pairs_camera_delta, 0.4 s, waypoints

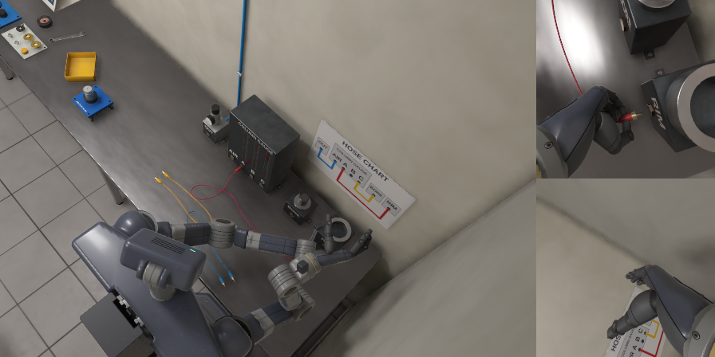R 224 132 1173, 37 -88 31, 93 36 -8, 96, tips 15 -12 123, 21 106 124, 4 106 125, -13 107 122, -28 104 102. L 192 307 1655, 62 45 64, 64 18 -75, 2, tips 18 -34 106, 19 -57 108, 7 -46 62, -10 -44 55, -22 -43 50. Base. Camera 1607, 10 -47 -88

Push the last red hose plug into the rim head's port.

R: position x=+0 y=+0 z=+0 rotation rx=-0.1 ry=+0.1 rz=+0.0 | L: position x=+9 y=-9 z=+6 rotation rx=+0.1 ry=-0.3 rz=-0.4 grip=-2 thumb thumb_x=+1 thumb_y=-11 thumb_z=-5 index index_x=+2 index_y=+10 index_z=-5 middle middle_x=+0 middle_y=+0 middle_z=+0 ring ring_x=-1 ring_y=+0 ring_z=+0 little little_x=+0 little_y=+0 little_z=+0 | base forward=+0 left=+0 turn_left=+0.0
